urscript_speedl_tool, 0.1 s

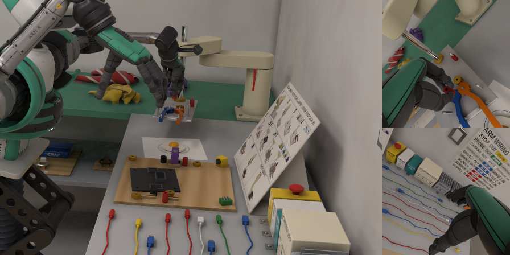R -92 325 1175, 0 100 0, 100 0 -7, 96, tips 15 -12 123, 21 106 124, 4 106 125, -13 107 122, -28 104 102. L -11 549 2087, 0 100 0, -26 0 -97, 5, tips 15 -37 124, 24 -55 125, 5 -58 125, -10 -43 56, -22 -41 51. Base. Camera 713, 2 31 95, 100 -8 0

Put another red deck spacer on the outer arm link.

speedl(in_tool([0.000, 0.000, 0.000, 0.00, 0.00, 0.00]), a=5) # right
rq_move(0) # right
set_thumb([0.000, 0.000, 0.000]) # right
set_index([0.000, 0.000, 0.000]) # right
set_middle([0.000, 0.000, 0.000]) # right
set_ring([0.000, 0.000, 0.000]) # right
set_little([0.000, 0.000, 0.000]) # right
speedl(in_tool([-0.112, -0.209, -0.030, 0.01, -0.03, -0.67]), a=5) # left
rq_move(255) # left
set_thumb([-0.008, 0.035, 0.016]) # left
set_index([0.007, -0.017, 0.006]) # left
set_middle([0.004, -0.018, 0.009]) # left
set_ring([0.000, 0.000, 0.000]) # left
set_little([0.000, 0.000, 0.000]) # left
set_base([0.000, 0.000, 0.00])
